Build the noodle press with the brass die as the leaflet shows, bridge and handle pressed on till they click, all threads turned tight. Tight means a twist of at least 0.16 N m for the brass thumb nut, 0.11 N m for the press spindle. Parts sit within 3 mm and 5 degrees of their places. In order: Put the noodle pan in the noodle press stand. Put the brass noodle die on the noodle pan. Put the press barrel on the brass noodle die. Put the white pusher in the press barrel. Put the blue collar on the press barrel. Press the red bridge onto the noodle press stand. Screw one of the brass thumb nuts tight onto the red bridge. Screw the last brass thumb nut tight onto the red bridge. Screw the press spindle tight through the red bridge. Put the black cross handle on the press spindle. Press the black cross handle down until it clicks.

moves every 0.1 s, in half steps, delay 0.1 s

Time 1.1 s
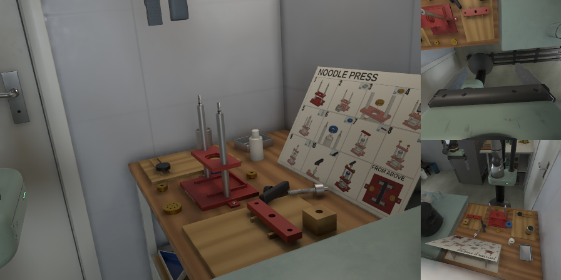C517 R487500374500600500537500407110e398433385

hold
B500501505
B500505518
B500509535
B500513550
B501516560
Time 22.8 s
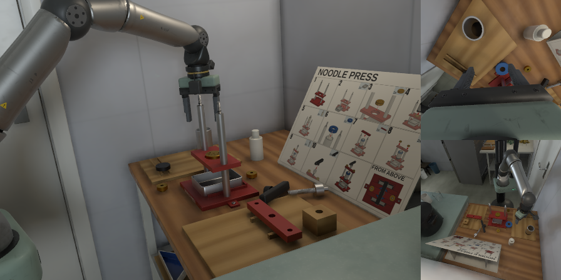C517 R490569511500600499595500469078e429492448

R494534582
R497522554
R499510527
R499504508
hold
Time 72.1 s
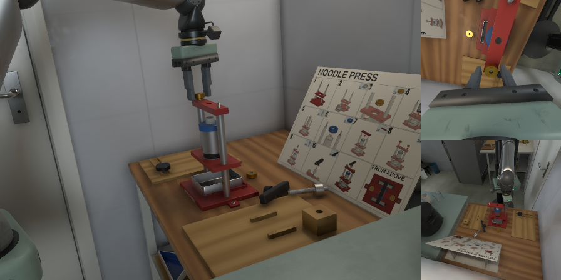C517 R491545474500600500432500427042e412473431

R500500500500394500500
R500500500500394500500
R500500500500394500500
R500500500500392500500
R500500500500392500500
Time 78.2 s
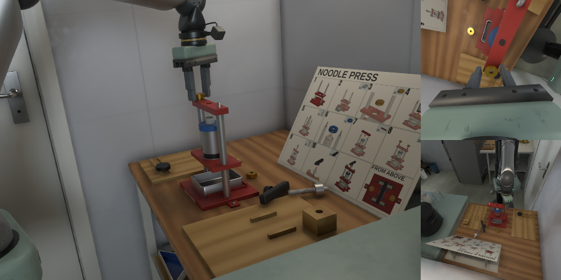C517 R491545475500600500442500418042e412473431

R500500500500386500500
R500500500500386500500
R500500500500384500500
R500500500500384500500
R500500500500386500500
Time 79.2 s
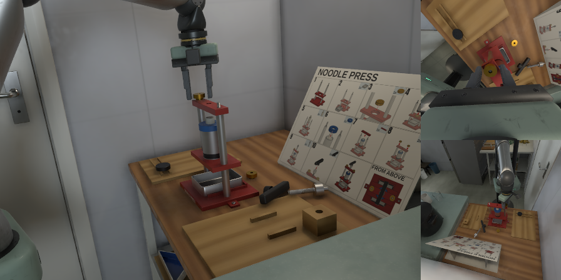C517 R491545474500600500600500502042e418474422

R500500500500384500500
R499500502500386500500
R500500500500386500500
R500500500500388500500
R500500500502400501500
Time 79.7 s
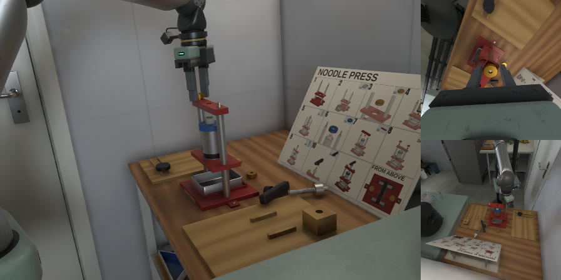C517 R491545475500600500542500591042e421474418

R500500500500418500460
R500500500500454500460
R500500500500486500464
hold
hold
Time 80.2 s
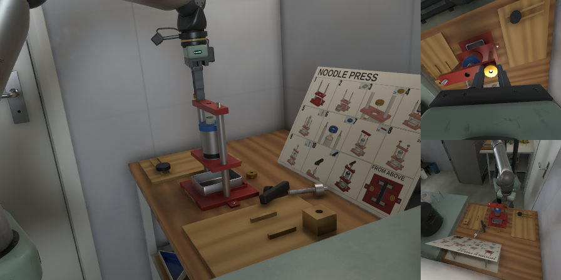C517 R491545475500600500483500599028e423475416

hold
R500500500500532500500
R500500500500568500500
R500500500500590500500
R500500500500602500500
R500500500500606500500
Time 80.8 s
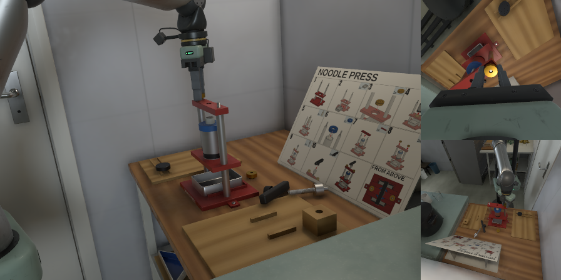C517 R491545474500600500527500596028e421474418

R500500500500608500500
R500500500500608500500
R500500500500608500500
R502500501500610500500
R502500501500608500500
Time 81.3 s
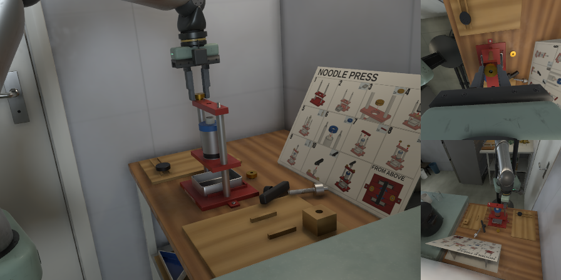C517 R491545474500600500597500526028e418474422

R502500501500608500500
R502500501500610500500
R502500501500608500500
R502500501500608500500
R502500501500608500500
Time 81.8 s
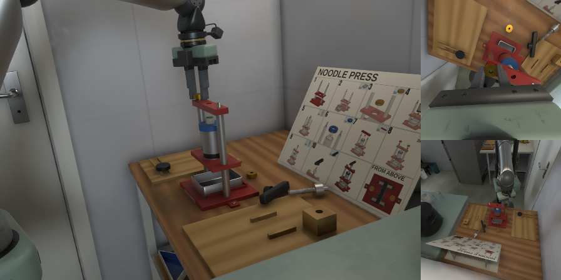C517 R490545474500600500571500429028e415473425

R502500501500608500500
R502500501500608500500
R502500501500610500500
R503500499500610500500
R503500499500608500500
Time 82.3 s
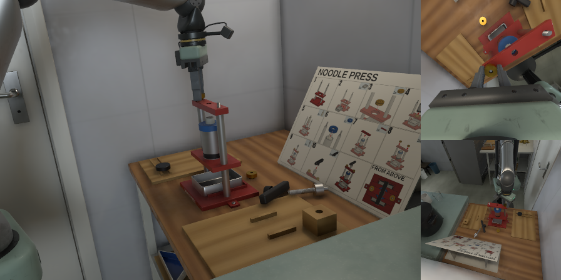C517 R490545475500600500474500404028e413473429

R503500499500608500500
R503500499500606500500
R503500499500594500500
R503500499500578500500
R503500499500546500500
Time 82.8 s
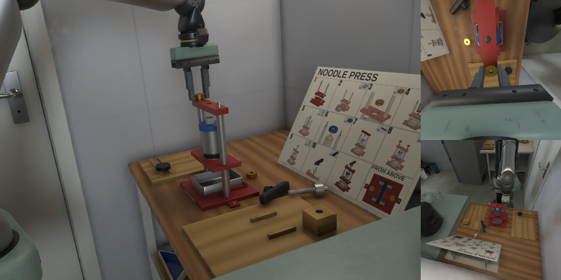C517 R490545475500600500405500469028e411474433

R503500499500516500500
hold
R502500501500504500500
R502500501500504500524
hold
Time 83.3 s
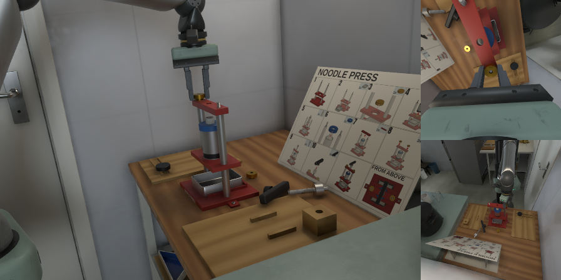C517 R491545475500600500401500488028e411474434

hold
hold
hold
hold
R504476499500496500500
R515456501500490500500
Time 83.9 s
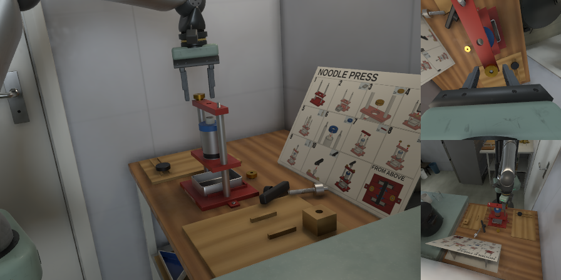C517 R491545475500600500401500489052e411474434

R550466502500464500500
R587492505500438500504
R594536504499430502500
R579572503500430500500
R556602502500438500500
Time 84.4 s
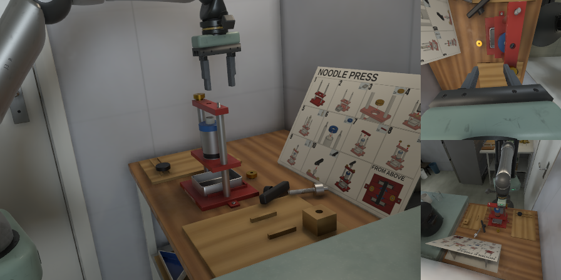C517 R506542476500600500413500451056e425483437

R534616499501450498500
R523620499501456498500
R521620501500456500500
R521618501500458500500
R519608500501462498500
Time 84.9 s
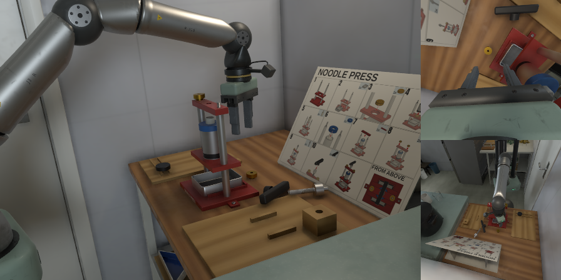C517 R517573476499600500447499415056e437494439

R515582501501472498500
R511554499500482500500
R504528499500490500500e513512494
hold
hold
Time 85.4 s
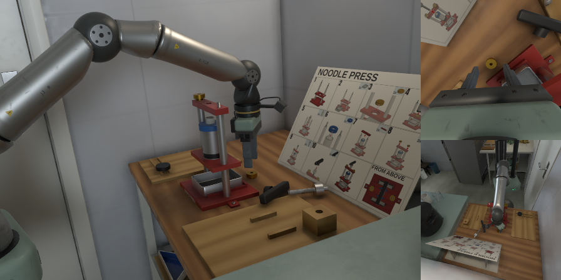C517 R520593476500600499469499405056e444502440

hold
hold
R500520500
R499542502
R499546502
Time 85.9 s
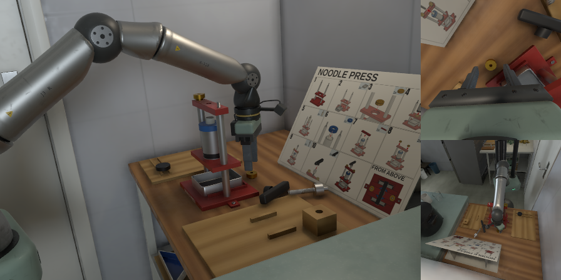C517 R520596476500600500469500405056e444503440

R500536500
R500522500
hold
hold
R500500500500500500460
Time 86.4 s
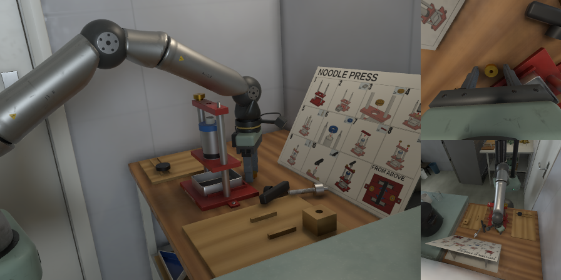C517 R520602476500600500469500405056e446506441

R501500498500500500460
R501500498500500500460
R500500500502500501490
R500500500502500501490
R500500500500500500490
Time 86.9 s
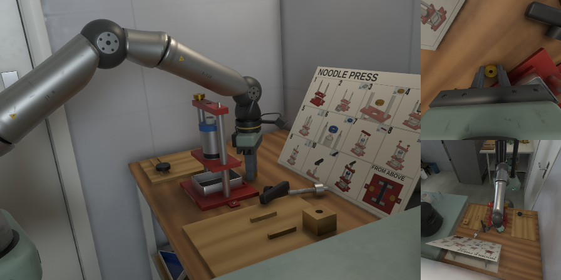C517 R520602476500600500469500405027e446506441

hold
hold
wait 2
R500476500
R500450500
R503422497
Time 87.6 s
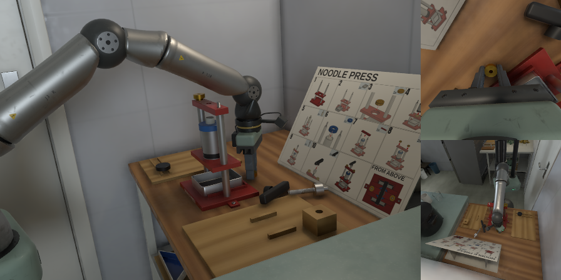C517 R520601476500600500469500405027e446505440

R506406494
R507390492
R505384491500494500500
R497386484500468500500
R489392475500442500500
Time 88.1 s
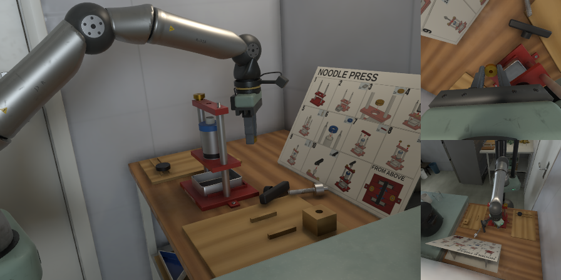C517 R522574474500600500471500404027e441497437

R483412469500422500500
R477432469500410500500
R475448468500406500500
R475456468498404499500
R477462469498404499500
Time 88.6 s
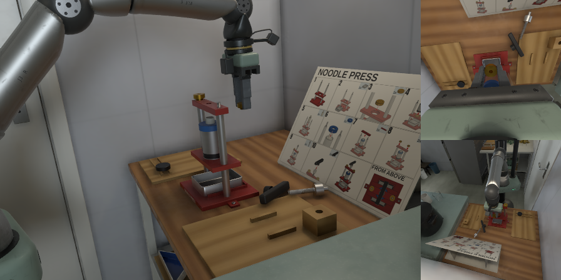C517 R517551466500600501544500410027e435486427

R474464470499404502500
R474468470499404502500
R477470469500404500500
R478476470500404500500
R478482470500404500500
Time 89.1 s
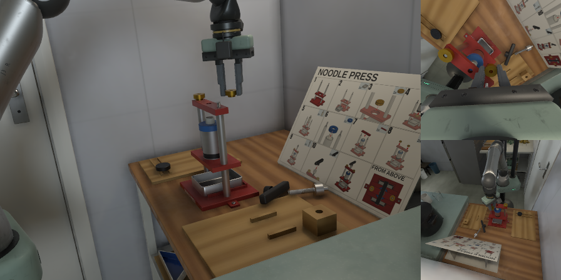C517 R510541458500600500598500481027e429479418

R478488472500406500500
R480494470500406500500
R482504471500408500500
R483510473500414500500
R488508479500434500500
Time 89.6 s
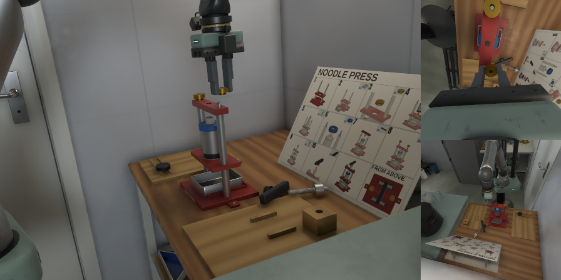C517 R504539449500600500575500566027e423474409

R492504487500456500500
R496502492500478500500
hold
hold
hold
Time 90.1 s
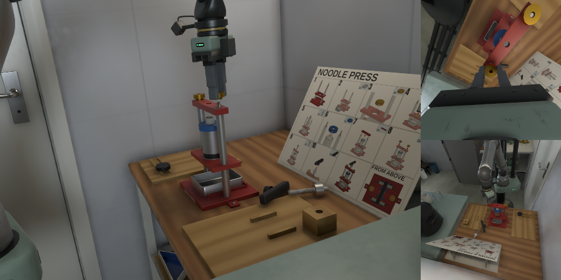C517 R502540446500600500547500588027e421473406

hold
R499510502
R499518502
R500520500
R500518500
hold
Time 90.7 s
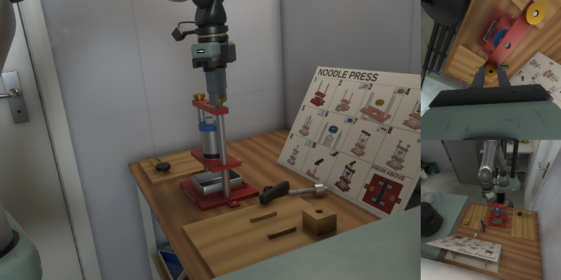C517 R502544446500600500547500588027e421473406

hold
R502506501500532500500
R502506501500566500500
R502506501500586500500
R502506501500600500500
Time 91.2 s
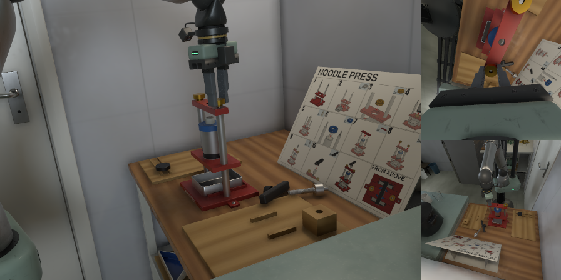C517 R502544446500600500573500569027e421473408

R502506501500608500500
R502506501500608500500
R502506501500608500500e499500508
R502506501500608500500
R502506501500608500500
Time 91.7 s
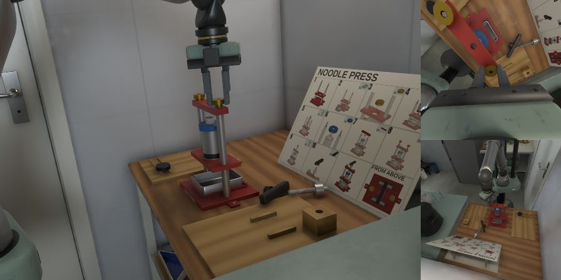C517 R502544446500600500597500475027e420472411

R502506501500608500500
R502506501500608500500
R502506501500608500500
R502506501502608501500
R502506501502608501500
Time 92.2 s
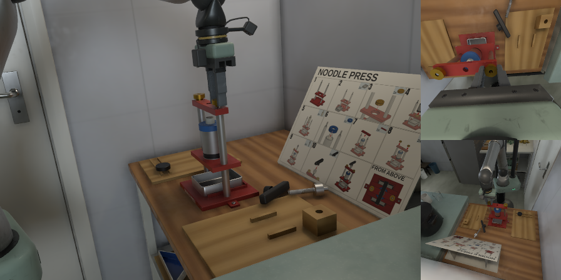C517 R502544446500600500528500404027e418472415

R500506500500608500500
R502506501500608500500
R502506501500608500500
R502506501500608500500
R502506501500608500500
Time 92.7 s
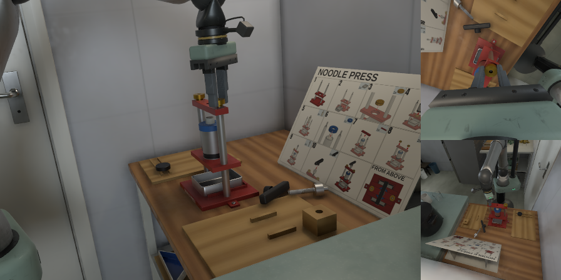C517 R502544446500600500432500426027e417472419

R502506501500608500500
R502506501500608500500
R502506501500606500500
R502506501500594500500
R502506501500576500515
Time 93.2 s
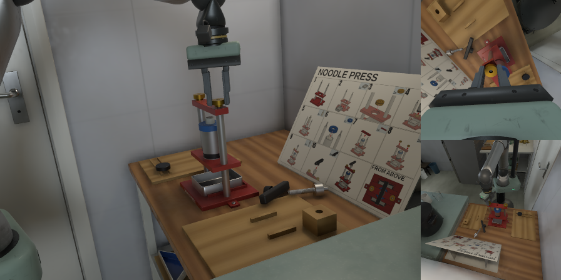C517 R502544446500600500402500518027e416473423

R502506501500546500500
hold
hold
R499498502500494500500
R499498502500468500500
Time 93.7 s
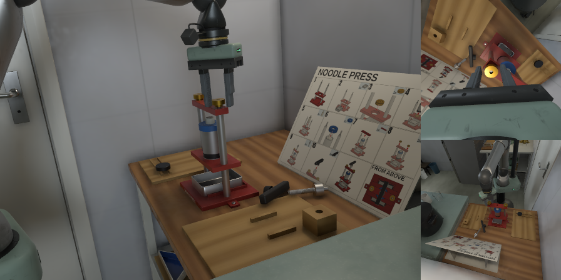C517 R502545446500600500410500544042e415473425

R500496500500438500500
R501498498500414500500
R500500500502400501500
R500500500502394501500
R500500500500392500500
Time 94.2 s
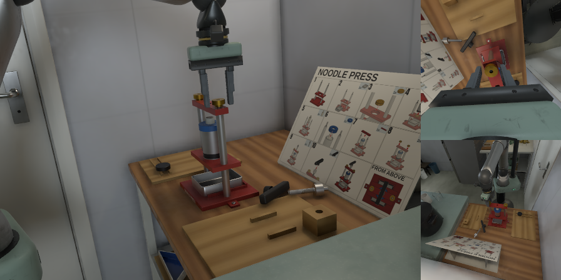C517 R502545446500600500404500473042e416473422

R500500500500392500500
R500500500500394500500
R500500500500394500500e505498478
R500500500500394500500
R501500498500394500500
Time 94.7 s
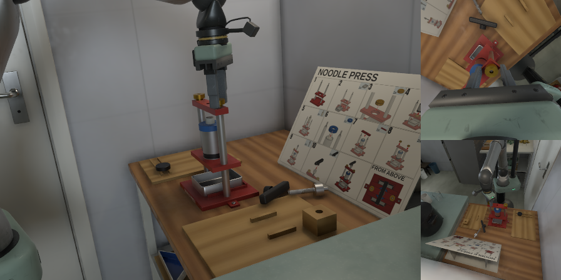C517 R502545446500600500475500403042e418472418

R499500502500392500500
R500500500500392500500
R500500500502394501500
R500500500502394501500
R500500500500394500500
